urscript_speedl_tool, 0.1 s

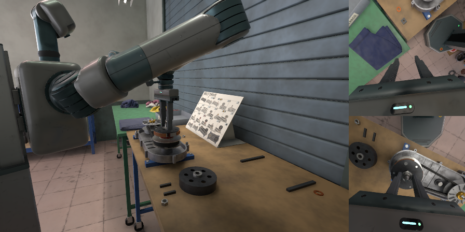R -36 213 771, 1 100 0, -58 0 81, 38. L -388 123 1224, 0 100 0, -17 0 -99, 56. Base. Camera 1188, 0 21 98, 100 1 0

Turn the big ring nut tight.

speedl(in_tool([0.000, 0.000, 0.000, 0.00, 0.00, 0.00]), a=5) # right
rq_move(151) # right
speedl(in_tool([0.000, 0.000, 0.000, 0.00, 0.00, 0.00]), a=5) # left
rq_move(144) # left
set_base([0.000, 0.000, 0.00])
